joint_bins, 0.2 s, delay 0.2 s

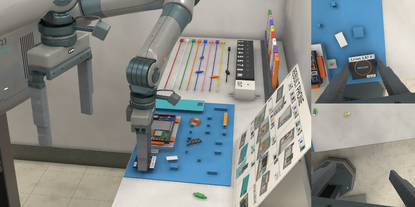R joints 120 54 -93 106 -66 106 -125, 523 -324 314, 0 0 -100, 0 -100 0, 128. L joints 105 17 -117 113 96 -64 109, 508 28 25, 0 0 -100, 31 -95 0, 67. Torso joints 620. Base. Camera 1047 -1011 768, -39 81 -44, 90 43 -1

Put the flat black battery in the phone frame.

128 128 128 128 128 128 128 255 128 128 128 128 128 128 128 107 128 128 128 128
